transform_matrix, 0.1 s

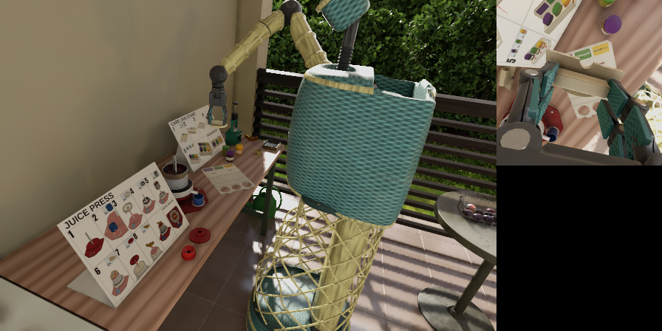R 619 -171 283, 0 -1 -100, -96 -29 0, 61. Base. Camera -11 1092 774, 29 -84 -47, -93 -37 8
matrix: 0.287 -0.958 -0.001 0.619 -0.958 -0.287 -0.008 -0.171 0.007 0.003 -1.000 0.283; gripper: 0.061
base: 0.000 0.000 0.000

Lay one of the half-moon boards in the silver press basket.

matrix: 0.518 -0.856 -0.001 0.602 -0.856 -0.518 0.001 -0.112 -0.001 0.001 -1.000 0.283; gripper: 0.052
